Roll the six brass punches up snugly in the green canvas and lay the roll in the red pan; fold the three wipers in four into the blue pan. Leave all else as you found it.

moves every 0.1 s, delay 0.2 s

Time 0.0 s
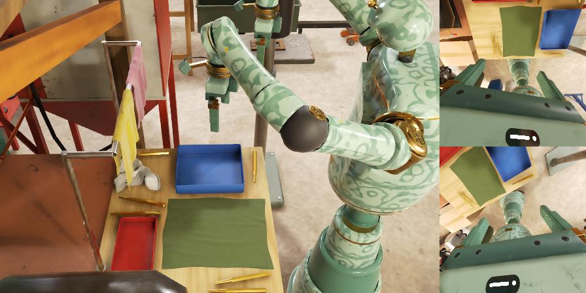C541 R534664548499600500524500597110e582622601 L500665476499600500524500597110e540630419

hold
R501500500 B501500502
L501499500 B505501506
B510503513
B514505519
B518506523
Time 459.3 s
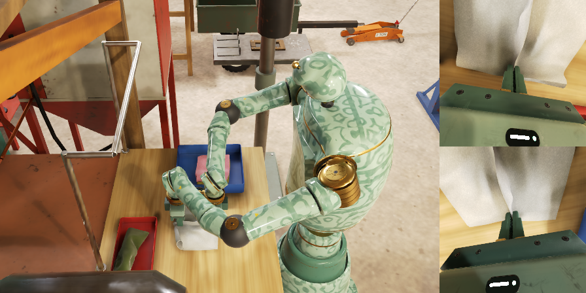C541 R495801498500600500501500600003e508732568 L464802499500600500500500400002e511741443

R500490501 L500490500
R500490500 L500489500
R501489499 L500489500
R501488500 L500488500
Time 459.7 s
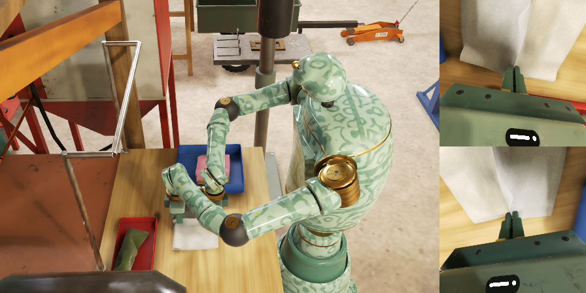C541 R495797499500600500501500600003e507730569 L464797499500600500500500400002e510739442

R500487500 L501487500
R500486500 L500486500
R501485500 L500485500
R501484500e499493501 L501484500
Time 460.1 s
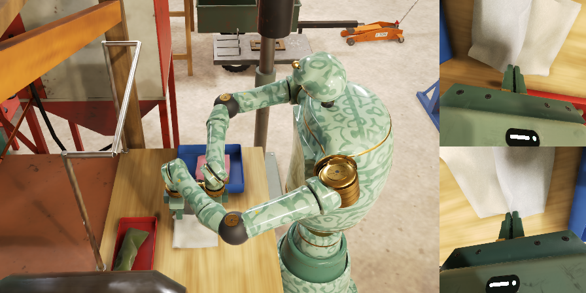C541 R495791499500600500501500600003e507726569 L464791499500600500500500400002e510736442

R501484500e499494501 L500484500
R501490500 L500490500
hold
hold
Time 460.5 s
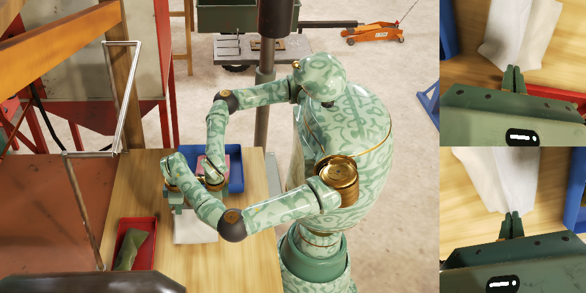C541 R495785499500600500501500600003e506723570 L464786499500600500500500400002e509732441

hold
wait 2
R500489501500499500500 L500488500
R500478501 L500478500500499500500
R500475501500499500500 L500475501
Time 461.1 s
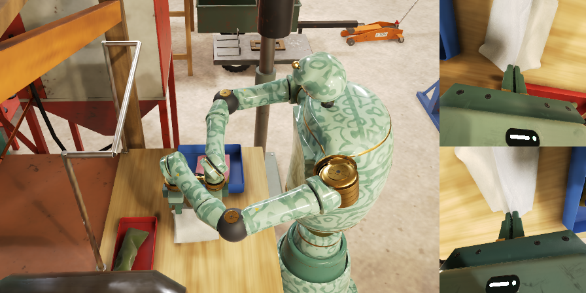C541 R495784499500600500500500600003e506722570 L464784499500600500500500400002e509731441

R500476501 L500476501500499499500
R500478502500499500500 L500478501
R500479503 L500479501500499500500
R500481503500498500500 L500481501
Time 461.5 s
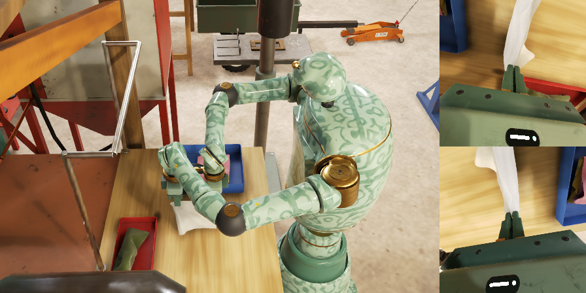C541 R495773499500600499499501600003e506714571 L464773499500600500501500400002e508725441

R500483503501497500500 L500483501500498500500
R499486506501494500500 L500486503501494500500
R498486509502490501500 L500486504502490501500
R498487514502488501500 L501487507502487501500
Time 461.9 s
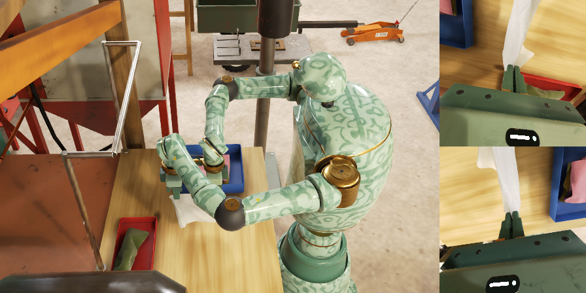C541 R495766501500600500493500600003e506710573 L464766500500600501506501400002e507720442

R497488519502488500500 L501487508502487501500
R496488523503488500500 L500487511502488500500
R496488526503488501500 L500488512502488500500
R496489528503487501500e499500523 L500490513502487501500
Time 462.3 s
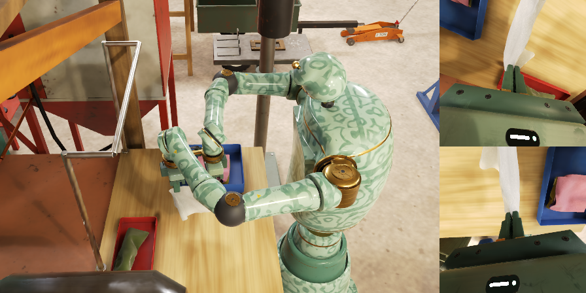C541 R493760509498600503475496597003e505707579 L464760503499600504525504403002e507715443

R495491530503487500500e500500525 L500491514502488501500
R495493530503488500500e501499525 L500492514502488501500
R495493530502488501500 L500493515502487501500
R495495528502488501500 L500495514502488501500
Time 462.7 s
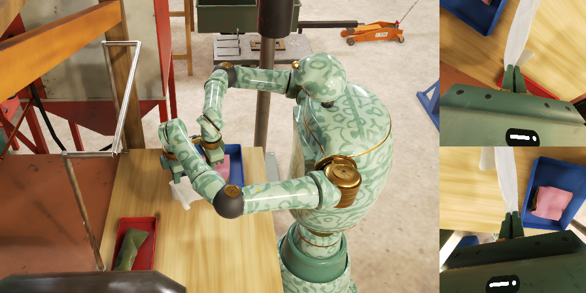C541 R491756523496600506455493589003e506706590 L464756510496600507545508411002e506712446

R494497527503487501500 L500496514503488501500
R494499526504487502500 L501498514503487503500
R494500525504487504500 L501499515503487505500
R493500526503487506500 L502499516503487506500e500494503
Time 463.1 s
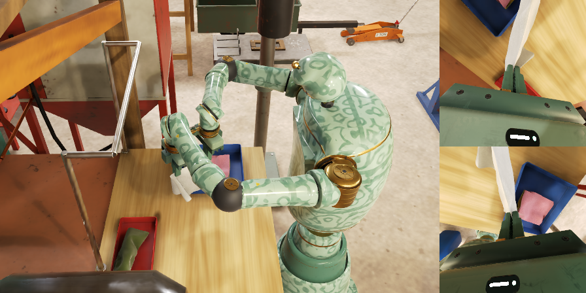C541 R488755534492599509440488579003e507707600 L464755516493599509560512421002e506710449

R492499528503486506500 L504499517503486506500
R491499528504486505500e506512523 L505500518503486505500
R491500528504487505500 L505500518503487505500
R491500527504487506500 L506500518503487506500
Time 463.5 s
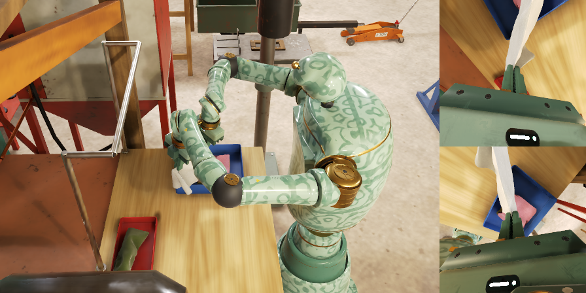C541 R485755546482598511426479564003e510711610 L465755523482598511574521436002e505707451

R491500527503487506500 L507499519504486506500
R491500527503486506500 L508499519504486506500
R491500526504486506500 L507500518503487505500
R491500524504487506500 L506500517503487505500
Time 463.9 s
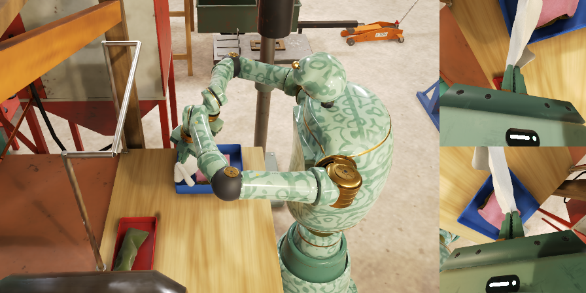C541 R481755558471595511417470547003e514716621 L468755531471595511583531454002e505705456

R491500522503487505500 L505500516503486506500
R492500520503487505500e513520517 L505500515503486506500
R493501518504487506500 L505500514503487505500
R493501515504487506500 L503500511503487505500
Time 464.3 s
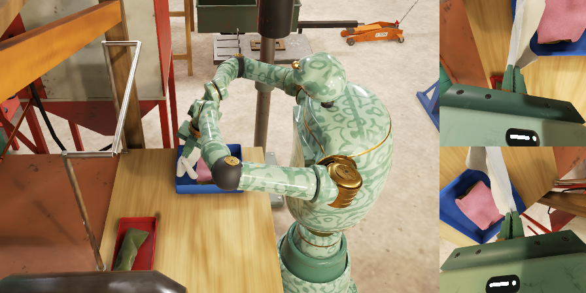C541 R476755569460592508412460524003e520724630 L470755540460591508588541476002e506702463

R494500513503487506500 L501500510503487506500
R495501511502491508500 L500502509502491508500
R495503510501495510500 L499503508501496509500
R494505510501497510500 L498504507500497510500
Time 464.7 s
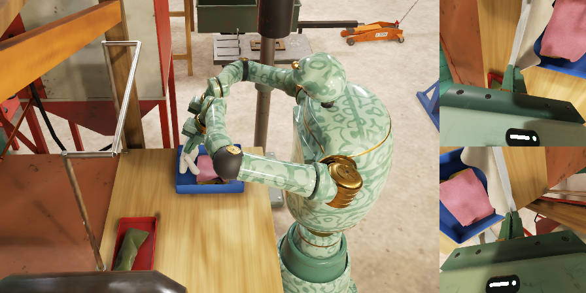C541 R474755574451587505413451509003e526731636 L471756544451587505587549491002e506699469

R494506509501498510500 L498506507500497510500
R495508508501498510500 L498508507500497510500
R496510508500497510500 L498510506500498510500
R496510506500497511500 L498511505500498510500
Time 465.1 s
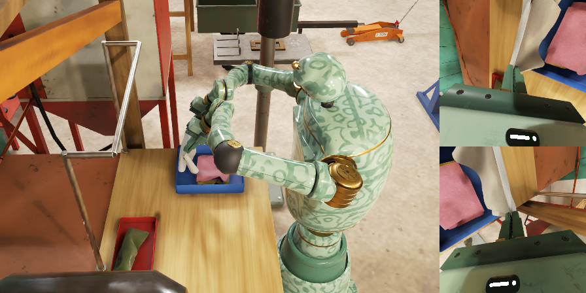C541 R471759578439579504421439505003e532738640 L470759547439579503579561495002e507700475

R496511505501497511500 L499511504500497511500
R496513504500498510500 L499512503500497511500
R497512502500498509500 L498512502500498509500
R499507501500498506500 L499507501500499505500
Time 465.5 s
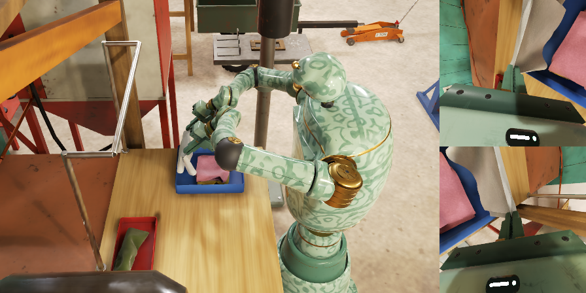C541 R469764581427568501432427501003e540743643 L469764550427568501568573499002e507702480

L500502500500499502500
hold
hold
hold
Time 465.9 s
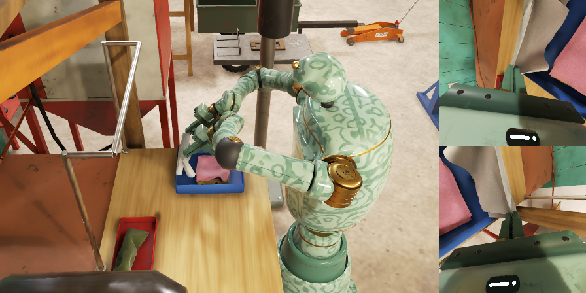C541 R469766581424565500435424500003e543745645 L468766550424564500564576500002e508704482

hold
hold
L500500498
hold
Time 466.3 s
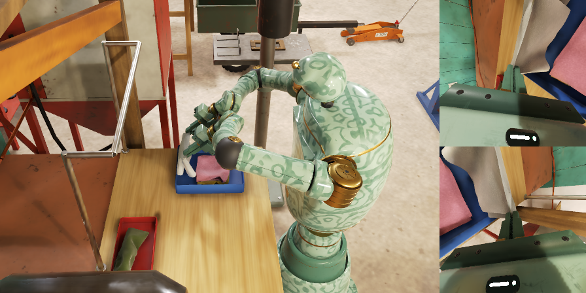C541 R469766581424565500435424500003e543745645 L468766550424565500565576500002e508704482

hold
hold
hold
R498504500 L498504499
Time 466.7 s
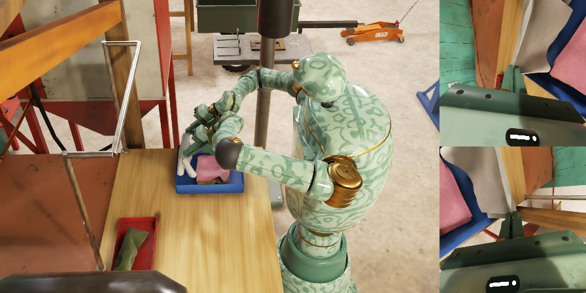C541 R469766581424565500435424500003e543745645 L468766550424565501565576500002e508704482

R496508500 L496508499
R496510500 L496509500
R497509500 L497508500
R499508501 L499508499
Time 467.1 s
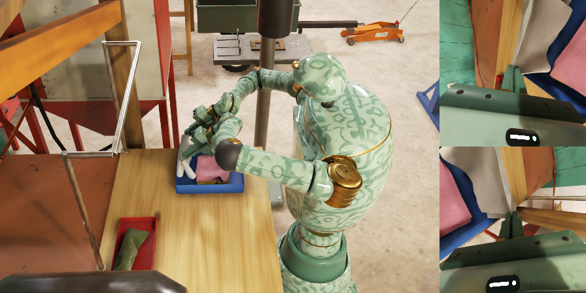C541 R467769581424565500435424500003e543746644 L467769550424565500565576500002e507706482

R501508501 L500507499
R503508500 L502506500
R505507500 L506506500
R509507500500500499500 L510506499500500499500
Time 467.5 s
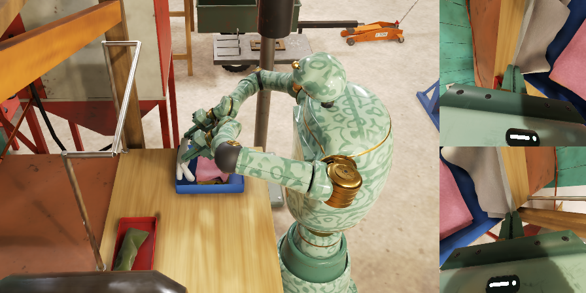C541 R467773581424565500435424500003e544748644 L467772550424565501565576500002e507708483

R513506501 L512505499
R514505500 L513504499
R513504500501500499500 L513503499
R513503501501500498500 L513502500500500498500
